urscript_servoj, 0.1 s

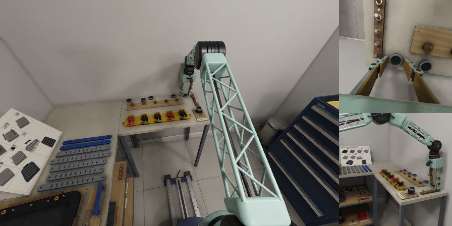R joints 8 69 51 1 52 -9, 1119 -149 32, 14 0 -99, 0 100 0, 62. Torso joints 145. Base. Camera 62 196 780, 72 -13 -68, -17 -99 0
servoj([0.1416, 1.2070, 0.8845, 0.0222, 0.9148, -0.1545])
rq_move(166)
set_torso([0.145])
set_base([0.000, 0.000, 0.0000])

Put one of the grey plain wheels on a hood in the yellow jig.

rq_move(224)
